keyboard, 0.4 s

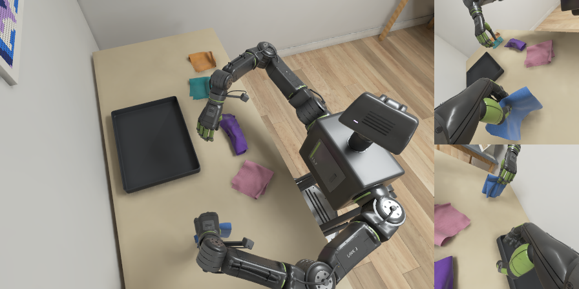R -10 887 597, 1 100 -1, -44 0 -90, 41, tips 15 19 124, 21 75 125, 4 75 125, -12 76 122, -28 78 109. L -11 908 217, -1 100 1, 13 1 -99, 0, tips 16 -46 121, 21 -60 125, 4 -60 124, -12 -57 122, -28 -59 109. Base. Camera 1835, 0 85 52, 100 0 0

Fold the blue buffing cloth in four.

L> d30 r14 s45 e9
